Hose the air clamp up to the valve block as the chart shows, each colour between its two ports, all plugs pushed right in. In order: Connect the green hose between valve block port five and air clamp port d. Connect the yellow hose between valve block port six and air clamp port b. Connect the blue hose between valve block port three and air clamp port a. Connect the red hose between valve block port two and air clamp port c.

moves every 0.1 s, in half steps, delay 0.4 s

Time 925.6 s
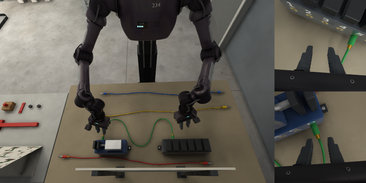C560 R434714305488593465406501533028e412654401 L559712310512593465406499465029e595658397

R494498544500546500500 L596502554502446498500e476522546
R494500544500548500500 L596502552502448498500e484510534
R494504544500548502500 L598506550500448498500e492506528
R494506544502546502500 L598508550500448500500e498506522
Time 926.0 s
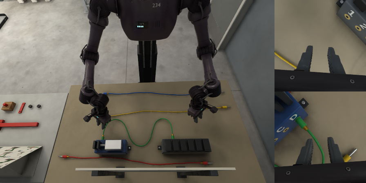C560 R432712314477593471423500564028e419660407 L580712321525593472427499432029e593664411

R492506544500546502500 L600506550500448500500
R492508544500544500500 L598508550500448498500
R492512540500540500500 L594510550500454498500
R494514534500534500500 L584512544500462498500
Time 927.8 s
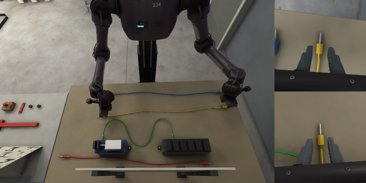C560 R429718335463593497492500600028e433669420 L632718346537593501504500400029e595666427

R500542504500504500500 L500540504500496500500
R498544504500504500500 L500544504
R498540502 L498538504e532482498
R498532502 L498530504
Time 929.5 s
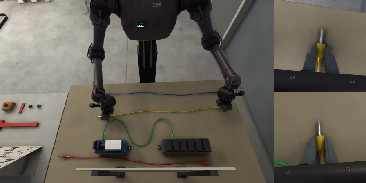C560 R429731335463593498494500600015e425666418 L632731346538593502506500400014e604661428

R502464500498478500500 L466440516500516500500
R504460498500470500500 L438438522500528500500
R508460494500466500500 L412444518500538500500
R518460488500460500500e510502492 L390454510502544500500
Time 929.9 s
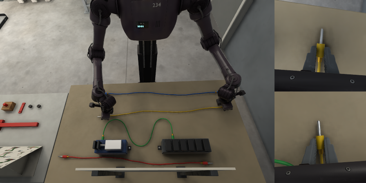C560 R429730335463593497491500600014e425666418 L631728346538593502504500400014e603661428

R524464482500456500500 L378466500502548498500
R528470476500456500500 L374478492500550500500
R534478474500456500500 L374486484500552502500
R536484474500454500500 L376490478500552502500
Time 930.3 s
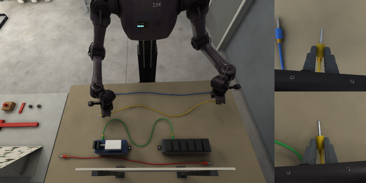C560 R431721334464593488468500595014e426667421 L616716350537593492481500402014e591667435

R536488474500454498500 L378496472500552500500
R536494472500454498500 L378500464500552500500
R536498470500456500500 L382504458500552502500
R534502470500456500500 L384508450500552502500
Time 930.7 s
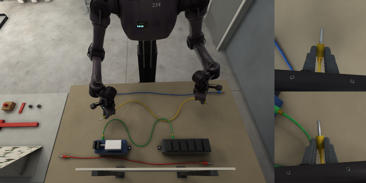C560 R438715328470593476438500578014e425666418 L588711347532593479445500416014e585668438

R534506470500454498500e462468462 L388510442500552502500
R532508468500456498500e468468462 L392514434500552502500
R530510468500458498500 L400520428500550502500
R526514470500460500500 L416524422500546502500
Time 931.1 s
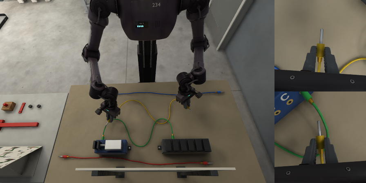C560 R446714321480593468415500552014e419662412 L562712339522592469417501444014e589668429

R520516474498466500500 L434524424500540502500
R514516478498472500500 L454522430500530502500
R508514482500480500500 L472520444500520502500
R504514484500488500500 L486518458
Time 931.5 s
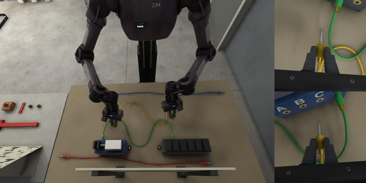C560 R452717314492593464402500521014e412656404 L539716323509593464402501480014e592663406

R504512490500494500500 L494512474
R502504496 L498504490
hold
hold
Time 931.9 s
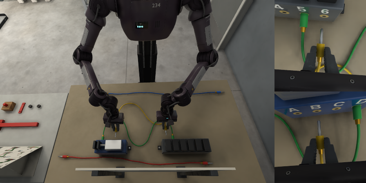C560 R455721308499593463400500502014e411653400 L530721309501593463400501500014e589657390

R500498502
hold
hold
L502500502
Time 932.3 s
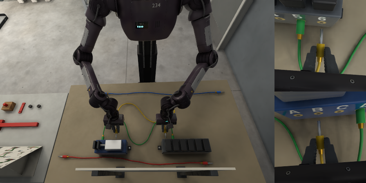C560 R455722307500593463400500500014e412653399 L529723307501593463400501500014e587656388

hold
L504498502
hold
hold
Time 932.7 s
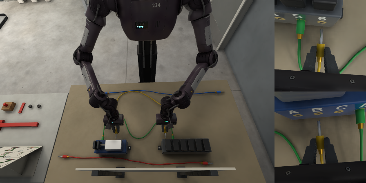C560 R455723307500593463400500500014e412653399 L529723307501593463400501500014e587656388

hold
hold
hold
hold
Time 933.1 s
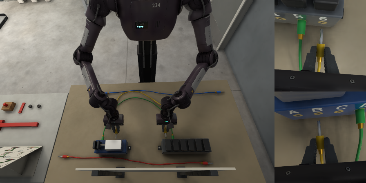C560 R455722307500593463400500500014e412653399 L529723307501593463400501500014e588656388

R502498494498498498500 L500498496498502502500
R500498488 L502496490
R500498486 L504496488
R502498488 L500498488498500500500
R502498488 L500498488
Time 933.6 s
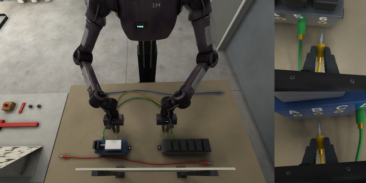C560 R455722307500593463400500500014e412653399 L529723307501593463400501500014e588656388

R500498488 L502498488
R502498492 L500498492
R502498498
hold
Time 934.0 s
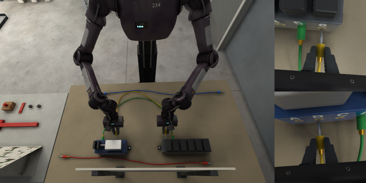C560 R455723304501593462400501499014e413653397 L529723304500592462400500501014e587655387

hold
hold
hold
L500498504
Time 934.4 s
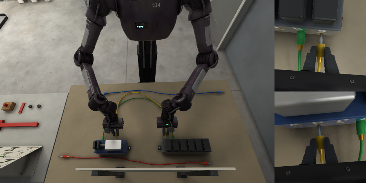C560 R455723302500593462400500500014e414652396 L530723302500592462400500500014e586654386

hold
L500498504
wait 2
R502498496502498500500 L500498496
R502498488502500500500 L500498488
R504498480 L500498480
R502498476 L500498476500502502500
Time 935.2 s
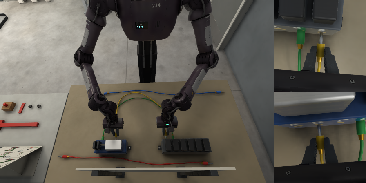C560 R455723302500593462400500500014e414652396 L529723302500592461400500500014e587654386

R502498472 L500498472
R502498476 L500498476
R502498472 L498498472
R502498468 L498500468
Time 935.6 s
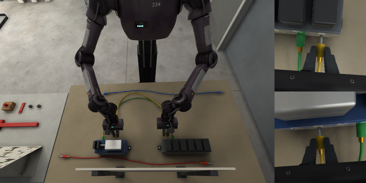C560 R455723300500593463400500500014e416652393 L530722300500593462400500500014e585654384

R504498466 L498500468
hold
R502496480 L498498484
hold
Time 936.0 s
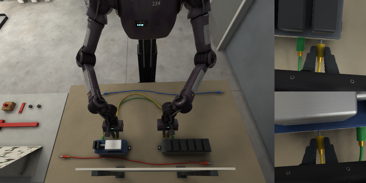C560 R455723299500594465400500500014e418652390 L530722298500593463400500501014e583653382

hold
R504496486 L500498484
R504496492 L500498492
R504496500 L500498500
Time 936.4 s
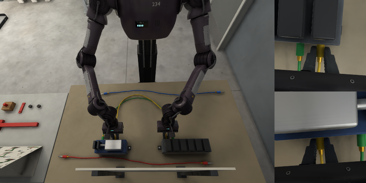C560 R455723296500594465400500500014e419651389 L530722296500593463400500501014e582652381

R502496506 L498498504
R502496508 L498498508
hold
R504496508
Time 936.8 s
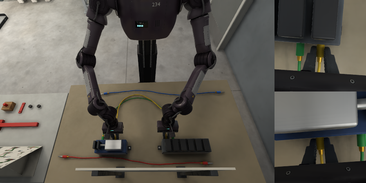C560 R455723296500593464400500500014e419651389 L530722296500593463400500501014e582652381

hold
hold
R502496508500498500515 L500498508500500500514
hold
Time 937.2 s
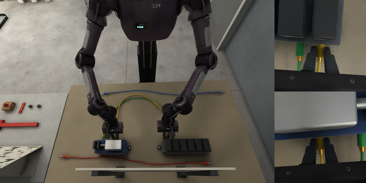C560 R455723296500593463400500500014e417652391 L530723296500592462400500500014e584653383

hold
hold
L500498508
hold
R498490508498504500500 L508488508
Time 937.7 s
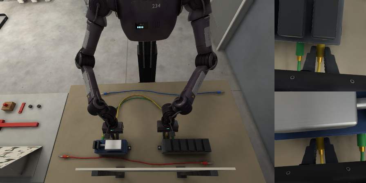C560 R455723296500593464400500500014e417652391 L530723296500592462400500500014e584653383

R498474518500508500500 L516470520500494500500
R492464536500516500500 L538460542500484500500e526510528
R486462554498526500500 L562464562500474500500
R482470572496534502500e484514542 L582472574500464500500
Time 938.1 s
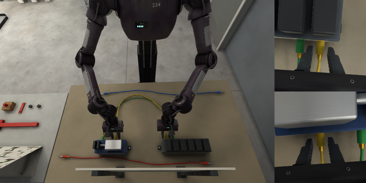C560 R455722298500593463400500500029e417652392 L529722298500592462400500500028e584653383

R478478580496540504500e486516550 L592482578500458500500
R474486584496542504500 L598490578502454500500
R470492586496542502500 L602494576502452500500
R470496586496542502500 L600496576500452500500e488534594
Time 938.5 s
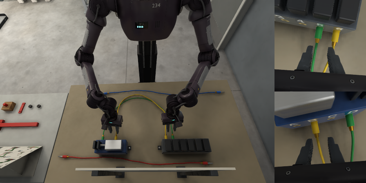C560 R452715306495593463401501515029e414654398 L539715307505592462401499486028e590656390

R470498588496542500500 L602498578500450498500e478530596
R470500590498542498500 L602502580502450498500e478520594
R470502588500542496500 L602502580502450500500
R472504586502542496500 L602504578502450500500
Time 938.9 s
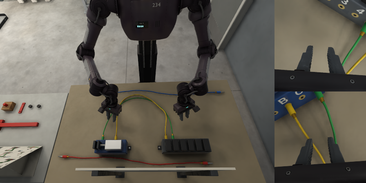C560 R447712325481591463411500545029e412658412 L561712324517593466412499453028e594663409

R472506584504542498500 L602506576500450498500
R472508582504542500500e544510570 L602506576500450498500
R472508582504542502500 L602506576500452500500
R472508580504542502500 L600510576502454500500
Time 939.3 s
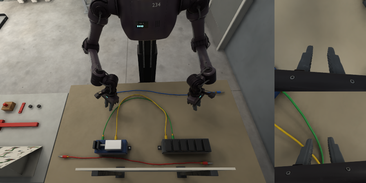C560 R440712344473591469429503570029e415663430 L583712341527593475435499424028e590667431

R472510576504540500500 L598510574502456498500
R476510568502536498500 L590510570500460498500
R480512560500532498500 L580510562500466500500
R484514548500524498500 L566514550500476500500
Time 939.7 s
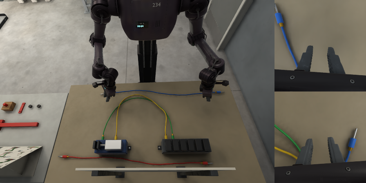C560 R434714362465592482455501589029e424665447 L606714357534593487467499406028e587667445

R486518536500512498500 L548516536e532482520
R490514524 L528512522e536482516
R496506512500502500500 L510506510e516490508
L500500502e502498502
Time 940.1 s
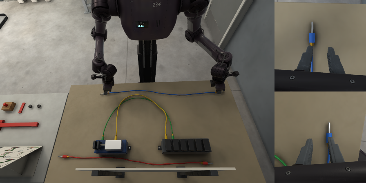C560 R429716376463593492480500598029e426661459 L625717371536593498495499400028e584665453

Le500498500
hold
R498500502
hold
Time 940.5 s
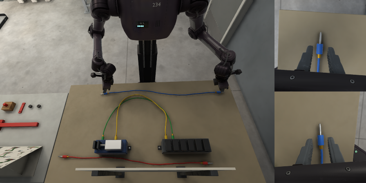C560 R428719380463593494484500599029e422658462 L631719375537593498497500400028e589662456

hold
hold
R498500502
L498500502
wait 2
R502522502 L498518502500498500500
R502542502500502500500 L498538502500496500500
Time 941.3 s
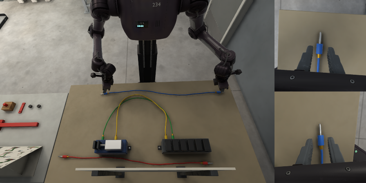C560 R428719380463593494484500599029e422657462 L630719375537593498497500400028e590662456

R500544502 L498542502
R500536502500502500500e456480476 L498538502
R500530502e468484484 L500530502
R500522502e478488488 L500520504
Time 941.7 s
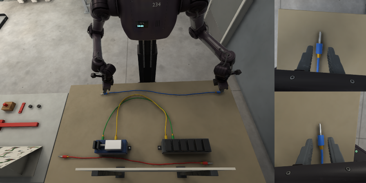C560 R428721380463593494484500599029e419657460 L630721375537593499497500400028e592661457

R500512502e488494492 L500510504500500500500
Re496498496
hold
R498498502 L498498500
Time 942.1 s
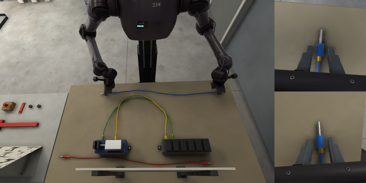C560 R428730380463593495486500599029e408653454 L630729375537593499499500400028e601656458

R498498502500500500471 L498498500500500500471
hold
L500500502
R500500502
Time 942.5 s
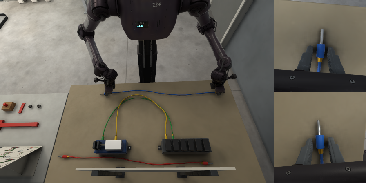C560 R428731380463593495485500599029e407652453 L630731375537593500499500400028e602655458

hold
hold
R500496502 L498494502
R502476500500494500500 L494472498500506500500
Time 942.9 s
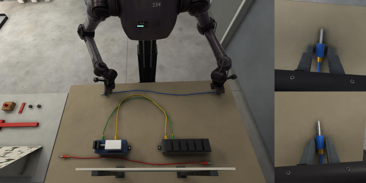C560 R428731380463593495486500599015e407652454 L630731375537593500499500400022e602655457

R506452498500488500500 L486452490500512500500e478514500
R512438488500480500500 L468446474500522500500e474520488
R524436474500470500500 L450450458500534500500e474524478
R534442452500462500500e546532496 L434460442500542500500
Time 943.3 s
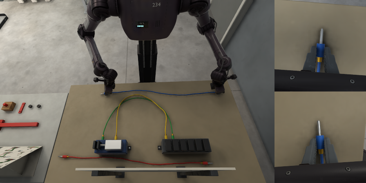C560 R428731380463593495485500599014e407652454 L630731375537593500499500400014e601655457

R542452436500458500500e542536476 L424470434500546500500
R548466428500458500500e538540456 L422480432500546500500
R550476424498456500500e532536442 L422486432500548500500
R546484424498456500500 L422490434500548500500
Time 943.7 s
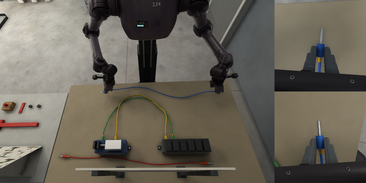C560 R431719377465593489470500595014e416655459 L623720369537593493481500402014e596659456

R546492424500454500500 L424492436500548502500
R544498424500454500500 L424494438500548502500
R542500424500456498500 L424496436498548500500
R542506422500456498500 L424500434498548500500
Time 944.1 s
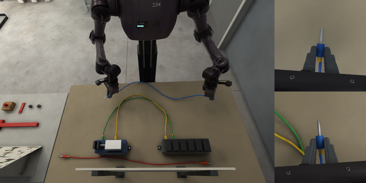C560 R441711361470593478441500581014e424664450 L606715354533593481448500415014e597662446

R544510420498456498500 L424502432500548502500
R540514418498456498500 L424506430500548502500
R536520420500456498500e468474406 L424508428500548502500e506488422
R530524424500460498500 L428510430500544500500
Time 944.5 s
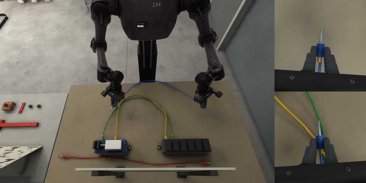C560 R451710344479593469417499555014e427668435 L589714340523593470421501439014e602662434

R524524432498466500500 L436512434498540500500
R518526442498472500500 L446516444498534502500
R514526454498478498500 L462518452498526502500
R508524466500486498500 L476518462500514502500
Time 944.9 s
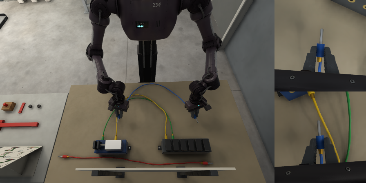C560 R461714323492593464402500521014e420663411 L571716322509593464403501476014e603660414

R502520478 L488516474
R500510490 L494510488
L500502498498500500500
R500498504 L500498504
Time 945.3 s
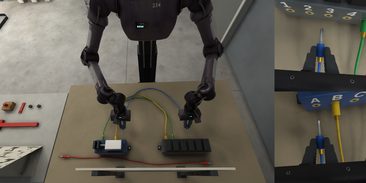C560 R465720311499593463400500502014e419659403 L561720310501593463400501498014e601658405

hold
hold
hold
hold
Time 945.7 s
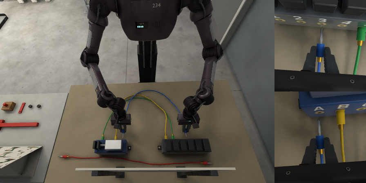C560 R465722307500593463400500500014e420658400 L559722306500593463400500500014e599658402

R502498502
hold
hold
hold
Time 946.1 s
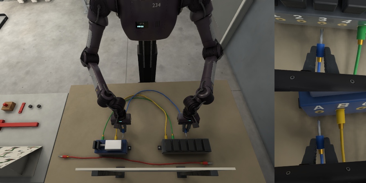C560 R465722308500593463400500500014e420658400 L559722306500593462400500500014e599658402

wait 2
R496498492 L500498496
R492498482 L502500492
R494498482 L502500490
R498498486 L500498488
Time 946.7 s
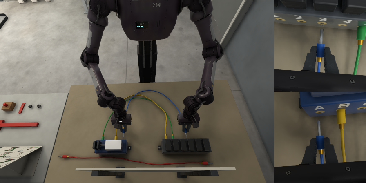C560 R466722308500593463400500500014e420658400 L559722306500593462400500500014e599658402

R498498488 L498496488
R498498488 L498498488
R500498494 L500498494
hold
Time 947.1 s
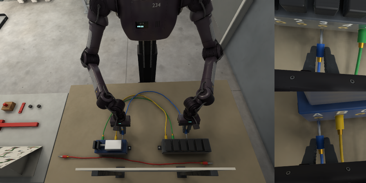C560 R465722304500593463400500500014e421658398 L560723305500593463400500500014e598658401

R500498502
hold
hold
hold
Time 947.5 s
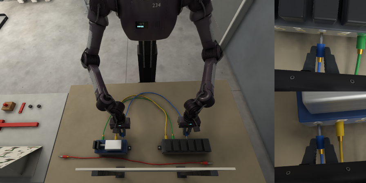C560 R465722302500593463400500500014e422657396 L560723302500593462400500500014e597657399

hold
R500498496 L500498494502500500500
R500498488 L500498486
R500498482502502500500 L500498482502500500500
R500498476 L500498476
R500498472498500500500 L500498472
R500496476 L500498474
